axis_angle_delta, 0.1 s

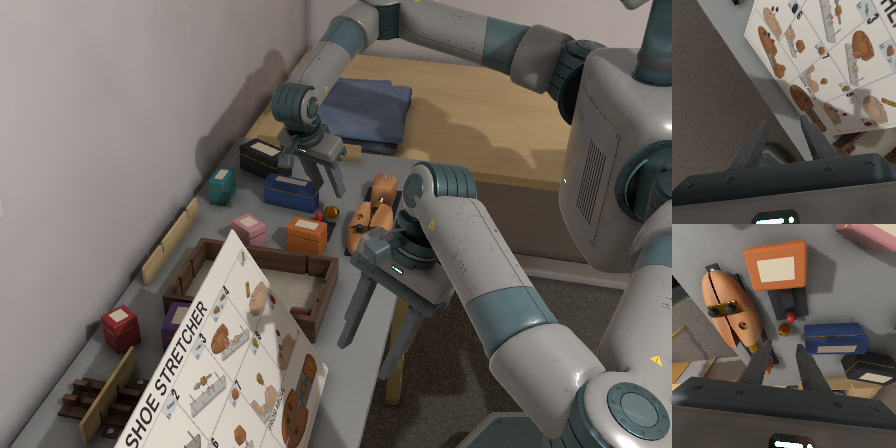R 538 -303 86, -27 -37 -89, 81 -59 0, 45. L 502 313 191, 30 5 -95, 75 -63 20, 60. Base. Camera 582 1069 905, -4 -83 -55, -100 3 2

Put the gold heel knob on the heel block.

right position: -0.1 -0.1 -2.8
left position: 0.0 0.0 0.0; rotation: 0.94 0.35 0.02 0.1
base: 0.0 0.0 0.0
